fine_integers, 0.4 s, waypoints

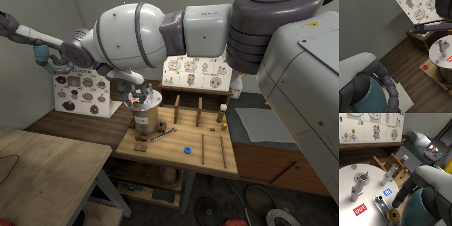R 652 246 259, 0 1 -100, 45 -89 -1, 18, tips 21 31 154, 26 83 155, 9 56 87. L 633 514 371, 0 0 -100, -98 19 0, 0, tips 24 -48 133, 28 -65 135, 9 -55 85. Base. Head 11 40. Camera 228 16 575, 76 14 -64, 19 -98 0
65207,24601,25853,-30486,-7262,-90,1753,2054,3123,15365,2588,8261,15483,883,5571,8662,63287,51371,37070,-19950,24227,3,0,2364,-4802,13304,2835,-6451,13513,872,-5483,8483,0,0,0,1889,6938

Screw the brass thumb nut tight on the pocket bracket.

65256,24619,25873,-30484,-7258,-86,43,517,4336,15291,4101,7119,15402,884,5567,8583,63278,51360,37086,-19950,24225,2,0,2472,-4920,13172,2882,-6350,13451,876,-5471,8461,-5,8,8,1880,6937
